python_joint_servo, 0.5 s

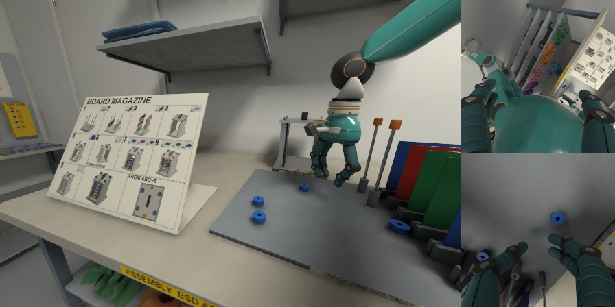R joints 48 126 -70 127 102 -51 51, 241 -495 70, 1 -1 -100, 81 -58 1, 32, tips 0 -25 146, 12 24 147, -12 24 147. L joints -53 30 52 131 -61 87 -59, 94 362 85, 40 -71 -58, 61 -27 75, 126, tips 0 75 145, 12 -74 147, -12 -74 147. Torso joints 478. Base. Head -46 16. Camera 173 -67 229, 67 -69 -28, -72 -70 0
right.servo_j([0.831, 2.194, -1.220, 2.217, 1.785, -0.898, 0.885])
right.gripper.move(0.032)
right.move_thumb(0.000, -0.025, 0.146)
right.move_index(0.012, 0.024, 0.147)
right.move_middle(-0.012, 0.024, 0.147)
left.servo_j([-0.924, 0.527, 0.911, 2.294, -1.058, 1.516, -1.030])
left.gripper.move(0.126)
left.move_thumb(0.000, 0.075, 0.145)
left.move_index(0.012, -0.074, 0.147)
left.move_middle(-0.012, -0.074, 0.147)
torso.move(0.478)
base.move(0.000, 0.000, 0.000)
head.move(-0.801, 0.280)

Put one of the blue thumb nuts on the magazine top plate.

right.servo_j([0.882, 2.160, -1.165, 2.165, 1.830, -1.005, 0.246])
right.move_index(0.012, 0.024, 0.146)
